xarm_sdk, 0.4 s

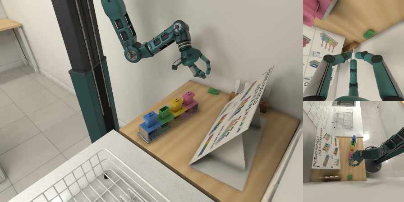R 543 0 1068, 62 13 -77, 15 94 29, 13, tips 0 -15 153, 13 7 152, -13 7 152. Base. Camera 599 -906 1549, -28 76 -59, 95 32 -5
arm.set_servo_cartesian([543.3, -0.4, 1068.4, 159.5, 34.6, 158.7])
arm.set_gripper_position(73)
arm.move_thumb(0.0, -14.9, 152.6)
arm.move_index(12.6, 7.3, 152.0)
arm.move_middle(-12.6, 7.3, 152.1)
base.move(0.0, 0.0, 0.0)

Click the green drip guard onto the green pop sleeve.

arm.set_servo_cartesian([565.6, 40.4, 1032.8, 181.9, 37.0, 205.9])
arm.move_thumb(0.0, -15.4, 152.3)
arm.move_index(12.6, 7.8, 152.1)
arm.move_middle(-13.1, 7.1, 152.3)
base.move(-0.1, 0.0, 0.0)
